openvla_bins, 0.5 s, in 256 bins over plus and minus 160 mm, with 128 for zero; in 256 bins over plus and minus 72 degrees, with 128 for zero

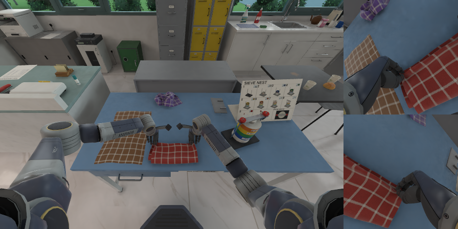R 125 177 782, -1 91 42, 2 -42 91, 0, tips 18 47 122, 24 57 126, 5 51 124, -13 49 121, -28 51 109. L -101 181 778, 0 91 42, -1 42 -91, 0, tips 17 -51 120, 21 -62 127, 4 -51 123, -13 -50 122, -28 -52 109. Base. Head 0 48. Camera 1540, 0 -67 -75

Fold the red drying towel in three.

127 127 136 124 128 128 0 128 128 128 128 128 128 128 128 128 128 128 128 128 128 128 128 127 136 125 128 128 0 128 128 128 128 128 128 128 128 128 128 128 128 128 128 128 128 128 128 128 128
